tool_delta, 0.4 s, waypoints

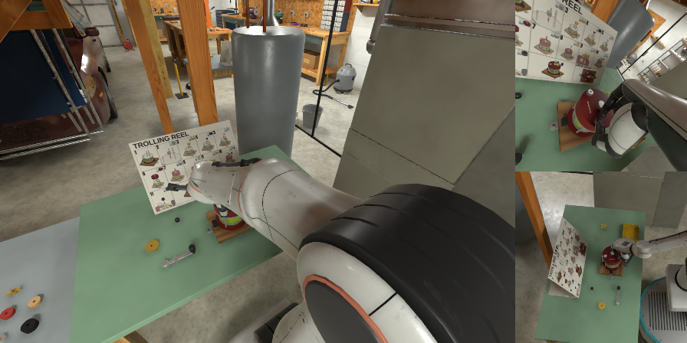R -99 583 516, 1 100 4, 19 -5 98, 2, tips 24 50 155, 26 82 157, 9 64 90, -15 60 80, -32 59 73. Base. Camera 722, 0 63 77, 100 0 0

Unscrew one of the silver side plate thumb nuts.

R500498497501497578506t500497500i499505500m500500505r500499503l501499501 B500500500
